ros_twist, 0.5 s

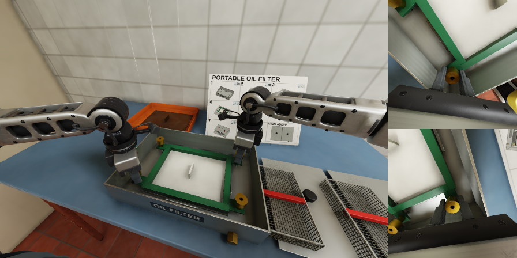R 473 -20 62, 0 0 -100, 99 -12 0, 29. L 293 272 62, 0 0 -100, -69 -73 0, 29. Base. Head 19 36. Camera 123 29 404, 77 26 -58, 32 -95 0

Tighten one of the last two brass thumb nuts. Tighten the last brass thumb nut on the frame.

right_twist: {linear: {x: 0.000, y: 0.000, z: 0.000}, angular: {x: 0.00, y: 0.00, z: 1.28}}
right_gripper: {position: 0.039}
left_twist: {linear: {x: 0.000, y: 0.000, z: 0.000}, angular: {x: 0.00, y: 0.00, z: 1.22}}
left_gripper: {position: 0.044}
cmd_vel: {linear: {x: 0.000, y: 0.000}, angular: {z: 0.000}}
head: {pan: 0.00, tilt: 0.00}
